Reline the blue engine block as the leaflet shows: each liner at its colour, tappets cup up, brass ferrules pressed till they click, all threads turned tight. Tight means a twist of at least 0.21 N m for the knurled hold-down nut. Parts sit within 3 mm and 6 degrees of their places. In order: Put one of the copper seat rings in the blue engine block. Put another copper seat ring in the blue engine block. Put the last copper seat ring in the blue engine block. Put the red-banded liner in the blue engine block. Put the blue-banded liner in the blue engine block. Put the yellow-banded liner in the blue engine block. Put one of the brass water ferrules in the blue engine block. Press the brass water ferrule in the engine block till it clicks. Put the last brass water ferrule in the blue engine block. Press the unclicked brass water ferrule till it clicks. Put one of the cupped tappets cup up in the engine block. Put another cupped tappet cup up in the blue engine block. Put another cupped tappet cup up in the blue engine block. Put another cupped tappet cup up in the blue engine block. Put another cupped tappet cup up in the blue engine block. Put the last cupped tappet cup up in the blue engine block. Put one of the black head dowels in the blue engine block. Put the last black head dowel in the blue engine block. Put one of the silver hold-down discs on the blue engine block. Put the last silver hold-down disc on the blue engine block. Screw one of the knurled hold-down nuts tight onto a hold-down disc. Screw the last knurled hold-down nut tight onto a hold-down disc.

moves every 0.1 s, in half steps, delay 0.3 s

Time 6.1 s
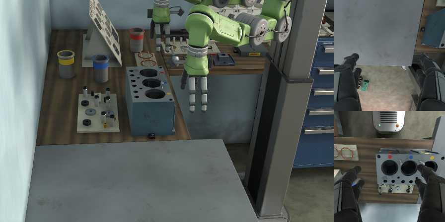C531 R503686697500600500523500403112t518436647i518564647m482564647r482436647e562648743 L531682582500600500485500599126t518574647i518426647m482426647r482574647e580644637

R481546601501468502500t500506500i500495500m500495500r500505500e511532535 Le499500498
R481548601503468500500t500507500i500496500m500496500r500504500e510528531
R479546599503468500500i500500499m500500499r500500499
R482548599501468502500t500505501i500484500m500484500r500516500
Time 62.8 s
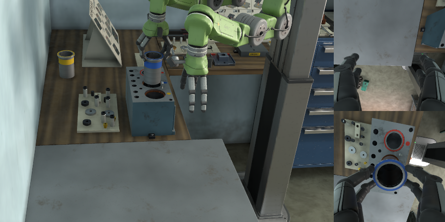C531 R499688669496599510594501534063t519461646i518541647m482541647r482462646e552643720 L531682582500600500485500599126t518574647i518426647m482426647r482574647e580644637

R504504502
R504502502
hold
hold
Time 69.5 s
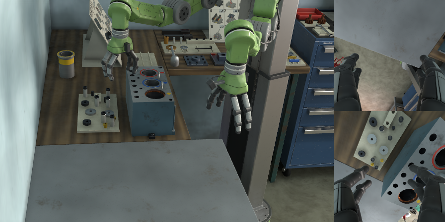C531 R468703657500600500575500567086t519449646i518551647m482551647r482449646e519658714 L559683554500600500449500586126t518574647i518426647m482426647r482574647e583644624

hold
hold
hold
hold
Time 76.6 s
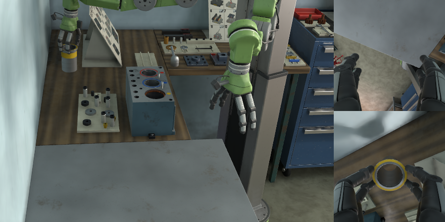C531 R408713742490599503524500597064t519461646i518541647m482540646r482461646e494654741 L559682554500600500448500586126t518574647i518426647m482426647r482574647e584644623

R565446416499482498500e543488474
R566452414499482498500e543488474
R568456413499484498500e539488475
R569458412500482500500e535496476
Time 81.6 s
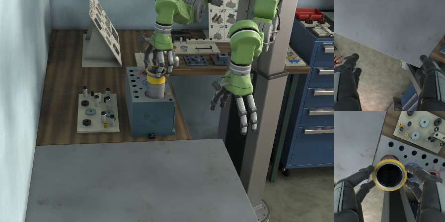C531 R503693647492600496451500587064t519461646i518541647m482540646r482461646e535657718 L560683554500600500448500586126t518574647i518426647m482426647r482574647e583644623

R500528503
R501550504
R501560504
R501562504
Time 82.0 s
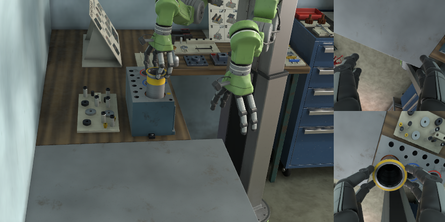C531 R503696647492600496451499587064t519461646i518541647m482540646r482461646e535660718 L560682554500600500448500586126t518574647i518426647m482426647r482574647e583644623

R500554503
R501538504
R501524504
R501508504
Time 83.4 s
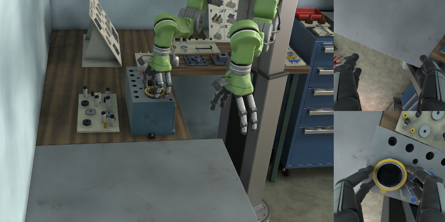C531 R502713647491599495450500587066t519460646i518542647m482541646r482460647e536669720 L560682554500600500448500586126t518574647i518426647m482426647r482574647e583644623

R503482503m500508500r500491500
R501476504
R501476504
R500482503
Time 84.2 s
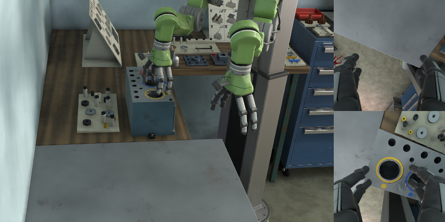C531 R502708647491599495450500587085t518449646i518551647m482551647r482449647e535667720 L560682554500600500448500586126t518574647i518426647m482426647r482574647e583644623

R495498504500498500500t500511500i500492500m500492500r500508500
R490498506502498499500t500513500i500488500m500488500r500512500
R481496506502496496500t500509500i500488500m500488500r500512500
R471496506503494495500i500488500m500488500r500512500
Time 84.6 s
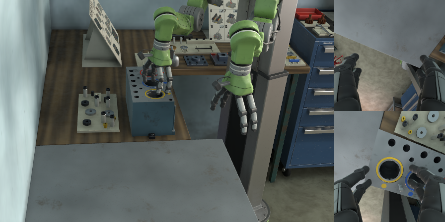C531 R502708647491600495451500587082t518452646i518550647m482550647r482450647e535667719 L560683554500600500448500586126t518574647i518426647m482426647r482574647e583644623

R462496508505492493500t500507500i500488500m500488500r500512500
R455494509505492490500t500511500i500488500m500488500r500512500
R447494511507490489500t500512500i500488500m500488500r500512500
R442494512507488489500t500512500i500494500m500494500r500505500
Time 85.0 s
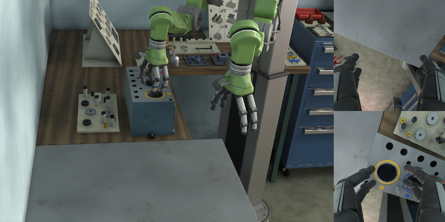C531 R497708648495600497448499585057t518463646i518536647m482536647r482464647e532664717 L560682554500600500448500586126t518574647i518426647m482426647r482574647e583644623

R438498514507486489500t500505500i500495500m500495500r500506500
R438500514507486489500i500499500m500499500r500501500
R439506515509486489500t500503499i500491498m500492498r500509498
R442512515509488489500t500502500i500498500m500498500r500503500
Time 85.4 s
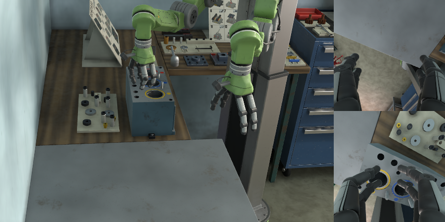C531 R486707650503600502441500581032t518477647i518525647m482525647r482475647e524659712 L560682554500600500448500586126t518574647i518426647m482426647r482574647e583644623

R446518514508488491500t500505499i500493498m500493498r500508498
R454524513508488494500t500511497i500486495m500486495r500514495
R464528513506490495500t500499501i500501501m500501501r500498501
R475530511506492495500i500505502
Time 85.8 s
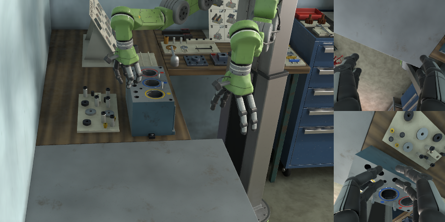C531 R473709652511599510433500575024t518479646i518520646m482520646r482480646e514654706 L560682554500600500448500586126t518574647i518426647m482426647r482574647e583644623

R485534507506492495500t500493502r500491503
R491538505505494496500
R497536503502496499500
R500530503
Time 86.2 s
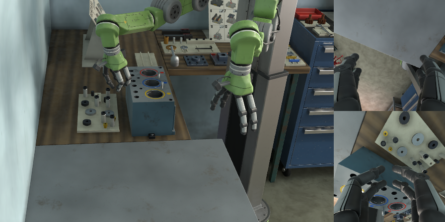C531 R466715654516597516428500569022t518480647i518518646m482518646r482481646e508652701 L560682554500600500448500586126t518574647i518426647m482426647r482574647e583644623

R503522503
R503518503
hold
R501502504
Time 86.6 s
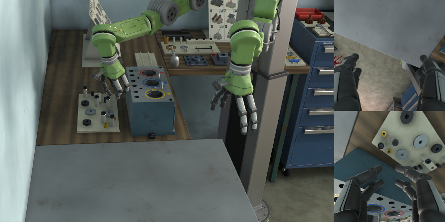C531 R465723654517597519426500567026t518479647i518521647m482521647r482479647e507655700 L560683554500600500448500586126t518574647i518426647m482426647r482574647e583644623

hold
hold
R501510502
R501522502
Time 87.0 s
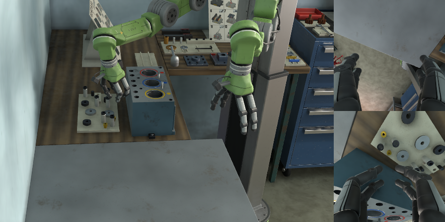C531 R466725654516597518426500568026t518479647i518521647m482521647r482479647e507656701 L560682554500600500448500586126t518574647i518426647m482426647r482574647e583644623

R500528503
R500530503
R500532503
R501532502
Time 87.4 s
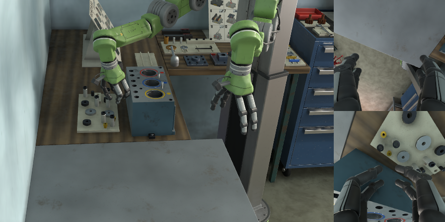C531 R466728654517597519426500568026t518479647i518521647m482521647r482479647e506657700 L560682554500600500448500586126t518574647i518426647m482426647r482574647e583644623

R501530502
R501530504
R501532504
R500532503
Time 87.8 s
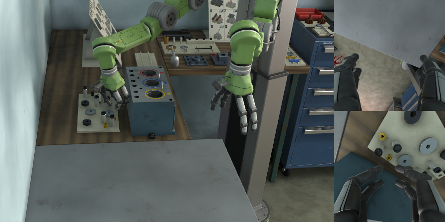C531 R465735654517597519426500568026t518479647i518521647m482521647r482479647e506659699 L560682554500600500448500586126t518574647i518426647m482426647r482574647e583644623

R503532503
R501528502
R503522503
R500514503
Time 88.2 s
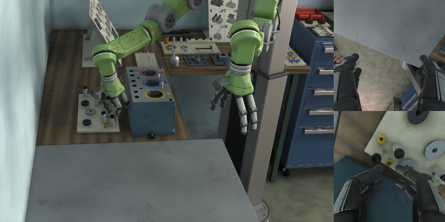C531 R465742654517597519426500568026t518479647i518521647m482521647r482479647e505661698 L560682554500600500448500586126t518574647i518426647m482426647r482574647e583644623

hold
hold
hold
hold
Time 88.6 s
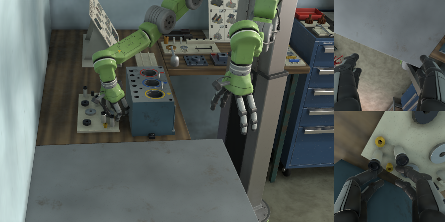C531 R465747654517597519426500568026t518479647i518521647m482521647r482479647e504662698 L560682554500600500448500586126t518574647i518426647m482426647r482574647e583644623

Rt500505500i500495500m500494500r500505500
R503498503499498498500
Rt500505500i500495500r500505500
R501498504500500500500t500505500i500495500m500495500r500505500
Rt500503499i500496498m500495498r500504498
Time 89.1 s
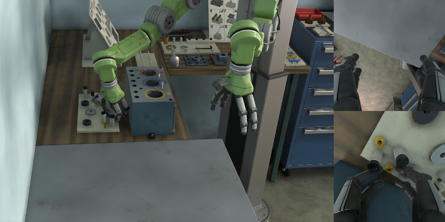C531 R465746654516597518426500567022t518481647i518519647m482519647r482481647e504662698 L560682554500600500448500586126t518574647i518426647m482426647r482574647e583644623

Rt500506498i500491497m500490497r500509497
Rt500507497i500489496m500490496r500510496
R501496502i500491497
R501482502
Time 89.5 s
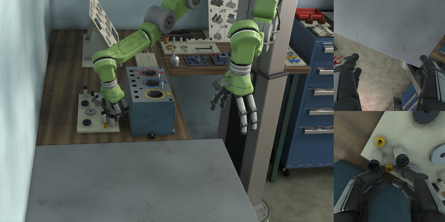C531 R465746654517597518426500567013t518486646i518514646m482512646r482487646e504662698 L560682554500600500448500586126t518574647i518426647m482426647r482574647e583644623

R500464503r500503499
R501446504
R501430504
R501412504500504500500
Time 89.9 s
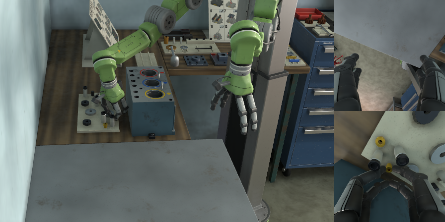C531 R465744654517597518426500567010t518486646i518513646m482506644r482493644e505661699 L560683554500600500448500586126t518574647i518426647m482426647r482574647e583644623

R504400505502508499500
R508394503502514499500
R511394504502518499500
R521398506502520499500
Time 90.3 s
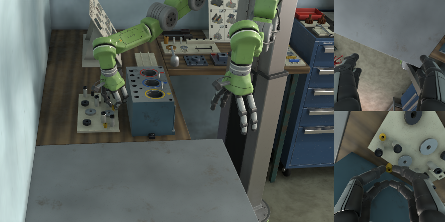C531 R465728654516597517427500569010t518486646i518513646m482506644r482493644e507657701 L560682554500600500448500586126t518574647i518426647m482426647r482574647e583644623

R531408505502520499500
R541430507503516497500
R548456507503514497500
R556490507500514497500e531490518
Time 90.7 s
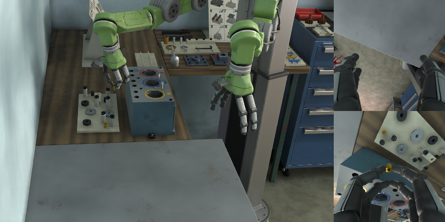C531 R469707655518597515437500577010t518486646i518513646m482506644r482493644e510648704 L560683554500600500448500586126t518574647i518426647m482426647r482574647e583644623

R563516509500516497500e536508524
R565536515502516499500e539522527
R561546516502514499500e536530527
R547540515502512499500
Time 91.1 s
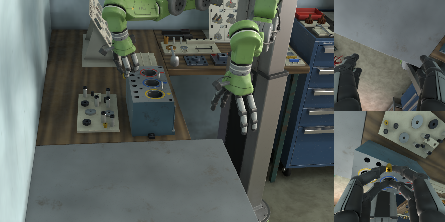C531 R479700656520597512445501584010t518486646i518513646m482506644r482493644e517646708 L560682554500600500448500586126t518574647i518426647m482426647r482574647e583644623

R533528511502508499500
R516512507499504498500
R505504503499502498500
hold
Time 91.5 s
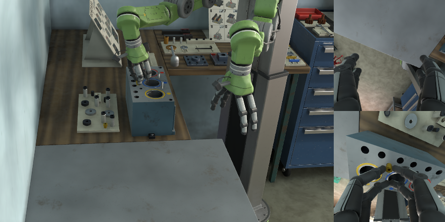C531 R490709658522597512454500589010t518486646i518513646m482506644r482493644e523652714 L560682554500600500448500586126t518574647i518426647m482426647r482574647e583644623

R500498503
hold
hold
R501502504
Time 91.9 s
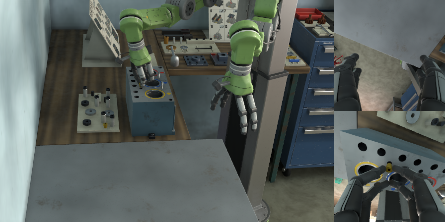C531 R492710658522597511455500589010t518486646i518513646m482506644r482493644e523653714 L560683554500600500448500586126t518574647i518426647m482426647r482574647e583644623

R502506506
hold
hold
R500500503
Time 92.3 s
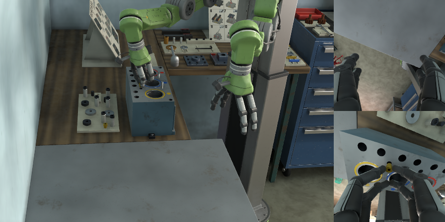C531 R492710659522597511455500589010t518486646i518513646m482506644r482493644e523653714 L560682554500600500448500586126t518574647i518426647m482426647r482574647e583644623

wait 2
R500502503
R500506503
R500508503
R501508502
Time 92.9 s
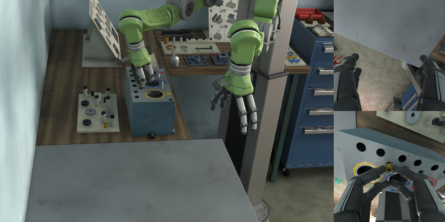C531 R492711659522597511455500589010t518486646i518513646m482506644r482493644e523653714 L560682554500600500448500586126t518574647i518426647m482426647r482574647e583644623

hold
hold
hold
Rt500504499i500496499m500498500r500501500
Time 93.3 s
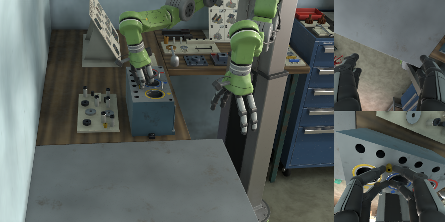C531 R492713659522597511455500589010t518486646i518513646m482506644r482493644e523654714 L560682554500600500448500586126t518574647i518426647m482426647r482574647e583644623

R501500504500498500500t500499500i500499500m500499500r500501500
Ri500501500m500501500r500499500
R500498503t500498500i500502500m500502500r500498500
R500492503t500498500i500502500m500503500r500497500
R500486503500502500500t500497500i500503500m500503500r500497500
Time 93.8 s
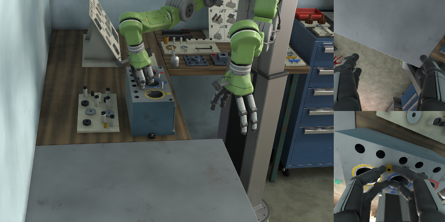C531 R492713659522597511454500589012t518485646i518514646m482506645r482492644e523654714 L560682554500600500448500586126t518574647i518426647m482426647r482574647e583644623

R501482504t500496500i500505500m500510501r500492501
R503482503t500496500m500510502r500491502
R503490503i500504500m500509502r500491502
R501496502m500506501
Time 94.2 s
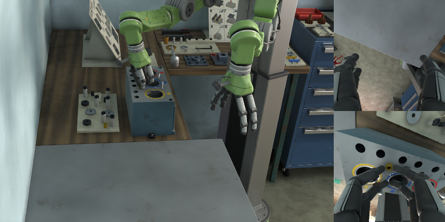C531 R492711659523597511455500589018t518483646i518516646m482509644r482490644e523653714 L560682554500600500448500586126t518574647i518426647m482426647r482574647e583644623

R500498503
hold
hold
Rr500499500
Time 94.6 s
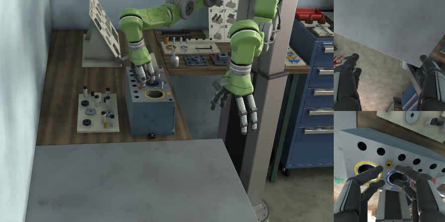C531 R492709659522597511455500589025t518479646i518521646m482519646r482481646e523652714 L560682554500600500448500586126t518574647i518426647m482426647r482574647e583644623

R504498499
R508498491
R511498482
R512498480
R511500485
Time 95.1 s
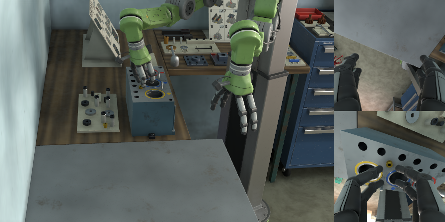C531 R492709658523597511455500589025t518479646i518521646m482521646r482479646e523652713 L560682554500600500448500586126t518574647i518426647m482426647r482574647e583644623

R506500492498500501500
R503502500
R501504504
R501508504
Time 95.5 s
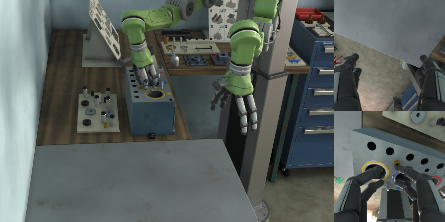C531 R494709654522597511455500589025t518479646i518521646m482521646r482479646e523652711 L560683554500600500448500586126t518574647i518426647m482426647r482574647e583644623

R500512503
R501514502
R501518502
R501524504
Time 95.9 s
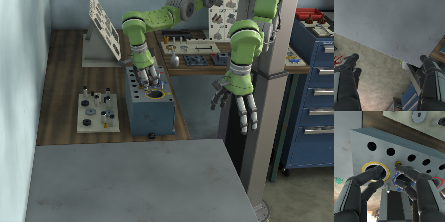C531 R494711654522597511455500589025t518479646i518521646m482521646r482479646e523654711 L560682554500600500448500586126t518574647i518426647m482426647r482574647e583644623

R501530504i500500502
R500530503i500501503
Ri500501504
Ri500501505
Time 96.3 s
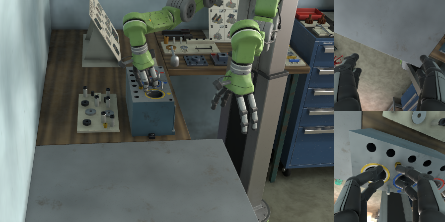C531 R494712654520597511455499590025t518479646i518521644m482521646r482479646e523655711 L560682554500600500448500586126t518574647i518426647m482426647r482574647e583644623

hold
Ri500501506
R500520503i500501506
R500508503i500501506
R498492501i500502505
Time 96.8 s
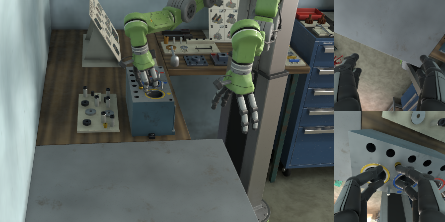C531 R494712654519598511456499590026t518479646i518521644m482521646r482479646e523655711 L560682555500600500448500586126t518574647i518426647m482426647r482574647e583644623

R497474503497494497500i500502504
R482460497494488502500
R462454490492480509500i500500499
R445468481490476513500i500499497
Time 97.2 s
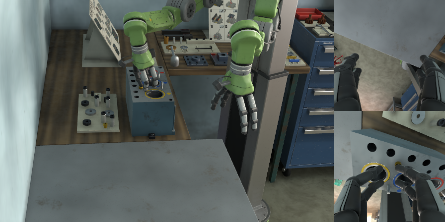C531 R494710653521597512455499589026t518479646i518521649m482521646r482479646e523653711 L560683554500600500448500586126t518574647i518426647m482426647r482574647e583644623

R428490472489472518500
R422512467486470517500
R422530467484468519500i500500498
R429546469483468517500i500500499
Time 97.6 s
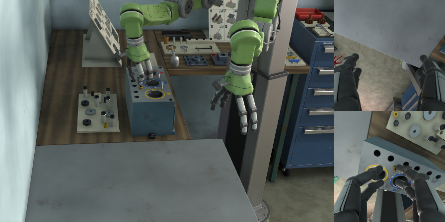C531 R485703650512599508442500582026t518479646i518521648m482521646r482479646e520649707 L560682554500600500448500586126t518574647i518426647m482426647r482574647e583644623

R437556472483470517500
R444564477482470516500
R451572479479470515500
R457576484478470514500
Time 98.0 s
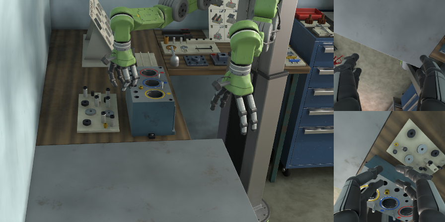C531 R468711642500600500425500566026t518479646i518521646m482521646r482479646e515653704 L559683554500600500448500586126t518574647i518426647m482426647r482574647e583644623

R463576487479470513500
R472568489482474510500
R483554496485482507500
R494534500490490506500
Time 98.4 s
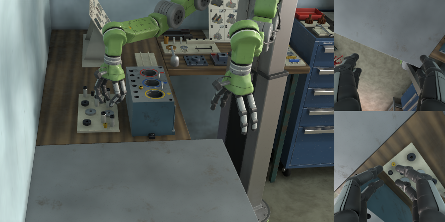C531 R458726637493599486412500548026t518479646i518521646m482521646r482479646e512661705 L560682554500600500448500586126t518574647i518426647m482426647r482574647e583644623

hold
hold
hold
R500500503
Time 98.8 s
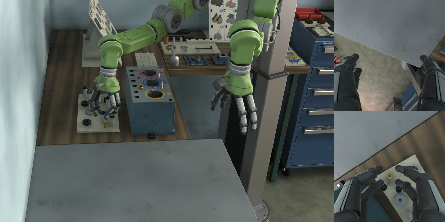C531 R455735635491597478407500538026t518479646i518521646m482521646r482479646e512664707 L560682554500600500448500586126t518574647i518426647m482426647r482574647e583644623

R500506503
R500518503
R500526503499498498500
R500528503
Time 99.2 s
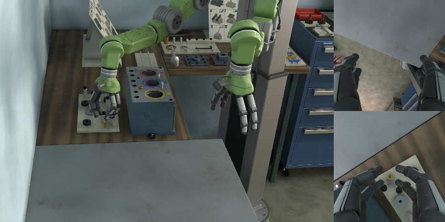C531 R455736635490597477407500538026t518479646i518521646m482521646r482479646e512665707 L560682554500600500448500586126t518574647i518426647m482426647r482574647e583644623

R501530504
R501530504
R500526503
R503518503
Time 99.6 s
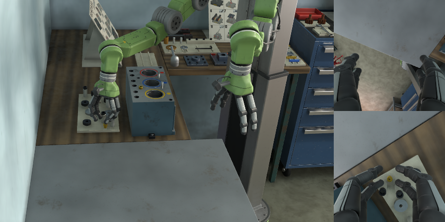C531 R454741635491597477407500537026t518479646i518521646m482521646r482479646e511666706 L560682554500600500448500586126t518574647i518426647m482426647r482574647e583644623

R501508502
hold
hold
hold
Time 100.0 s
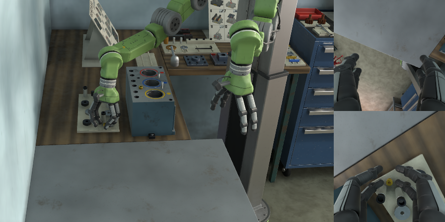C531 R455746635491597477407500537026t518479646i518521646m482521646r482479646e511667705 L560682554500600500448500586126t518574647i518426647m482426647r482574647e583644623

Rm500496500r500504500
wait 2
Rm500496500r500504500
Rm500495500r500504500
Rr500505500
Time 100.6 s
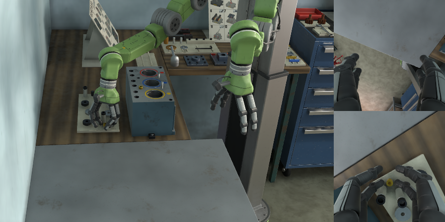C531 R454747635491597477407500537026t518479646i518521646m482518646r482482646e511667705 L560682554500600500448500586126t518574647i518426647m482426647r482574647e583644623

Rm500495499r500505499
Rm500494499r500505499
Rr500506498
Rr500506499
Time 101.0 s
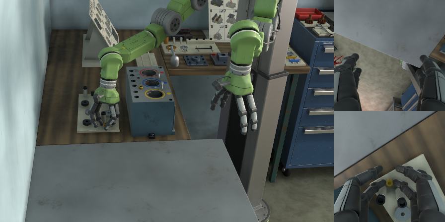C531 R454747635491597477407500537026t518479646i518521646m482515647r482485647e511667705 L560682554500600500448500586126t518574647i518426647m482426647r482574647e583644623

hold
hold
R501484504
R501466504
